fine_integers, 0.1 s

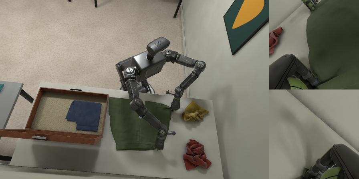R 694 -288 19, 0 -1 -100, 82 -58 0, 0, tips 14 37 125, 22 50 126, 4 51 125, -13 47 122, -28 49 109. L 468 24 20, -1 -1 -100, -81 59 0, 1, tips 14 -36 125, 22 -52 126, 4 -51 126, -12 -47 122, -28 -49 109. Base. Camera 659 -694 1516, -33 30 -90, 52 85 10
69367,-28785,1865,27811,14441,-147,0,1370,3693,12506,2217,4991,12556,400,5084,12540,-1267,4705,12183,-2799,4900,10927,46754,2410,2002,14216,-27929,47,58,1398,-3573,12515,2168,-5178,12612,384,-5083,12573,-1248,-4691,12202,-2799,-4901,10926,0,0,0

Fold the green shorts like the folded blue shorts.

69332,-28916,2975,27881,14321,-133,42,1971,7693,10506,1827,2945,11568,501,3984,11940,-1254,4774,12182,-2785,4976,10925,46844,2297,3667,14232,-27927,25,0,2012,-7520,10489,1868,-2978,11563,463,-4007,11940,-1247,-4724,12200,-2785,-4977,10925,-1,-9,-2
